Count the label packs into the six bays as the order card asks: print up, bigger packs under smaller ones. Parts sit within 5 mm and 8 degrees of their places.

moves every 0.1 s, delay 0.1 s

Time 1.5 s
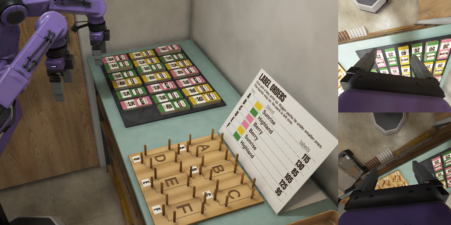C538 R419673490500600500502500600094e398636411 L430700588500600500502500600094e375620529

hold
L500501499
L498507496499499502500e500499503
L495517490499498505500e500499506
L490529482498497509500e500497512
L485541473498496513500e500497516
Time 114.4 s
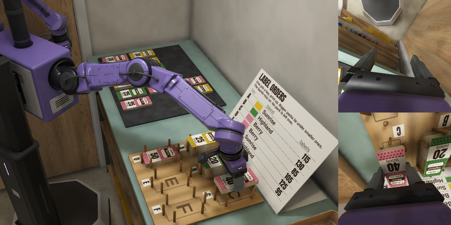C538 R553729444517598506467500594057e483660495 L378731627500600500436500577094e319618622

R499530500
R499532500
R499527500
R500520500
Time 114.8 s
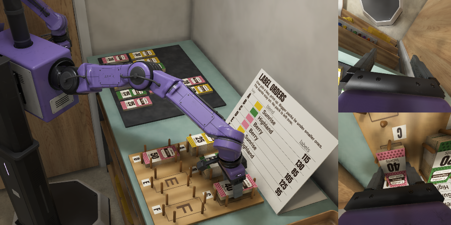C538 R553739444516598506467500594057e484664495 L378731627500600500436500577094e319618622

R500512500
R500507500500500500512
hold
hold
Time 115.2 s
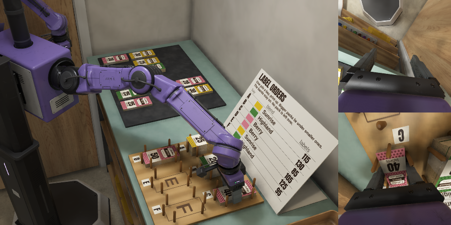C538 R553743444517598506467500594069e484665494 L378731627500600500436500577094e319618622

hold
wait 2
Re496496495
Re494495491
Re492494488
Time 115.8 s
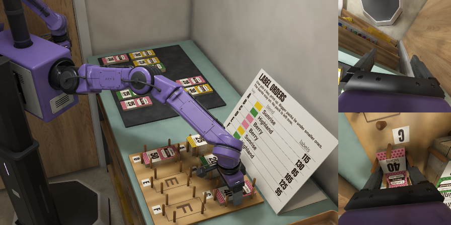C538 R553743444516598506466500594069e483665493 L378731627500600500436500577094e319618622

R500496500e492493489
R500486500e492490493
R499473503
R496458509
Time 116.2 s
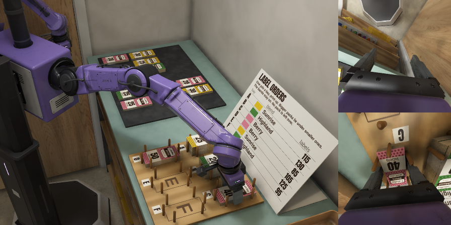C538 R553740444517598506467500594069e481662490 L378731627500600500436500577094e319618622

R491452521
R484455537
R478466552
R475479563
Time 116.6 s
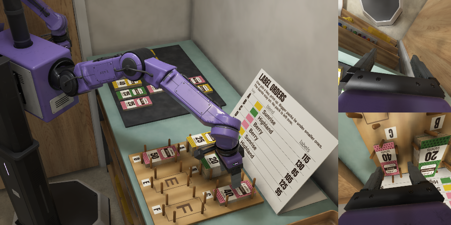C538 R550727450517598506467500594069e478651495 L378731627500600500436500577094e319618622

R473489568
R472496570
R471499570
R471501570
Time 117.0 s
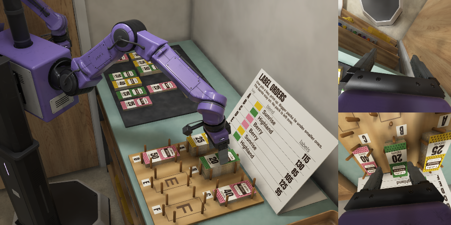C538 R541723474517598506467501594069e469632514 L378731627500600500436500577094e319618622

R471502570e475476547
R471502570
R472502570
R472502570
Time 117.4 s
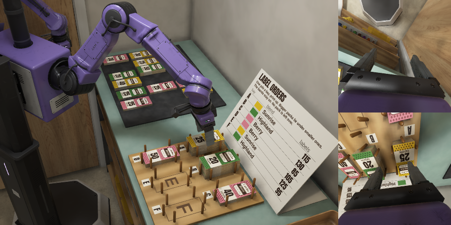C538 R532723496517598505467501594069e461625528 L378731627500600500436500577094e319618622

R472502570
R471502570
R471502570e467494540
R471502570e466497540
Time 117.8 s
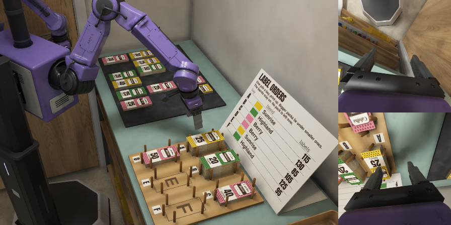C538 R523724518517598506467501594069e450621541 L378731627500600500436500577094e319618622

R471502570e465500538
R472502570e464502535
R472502569
R472502569
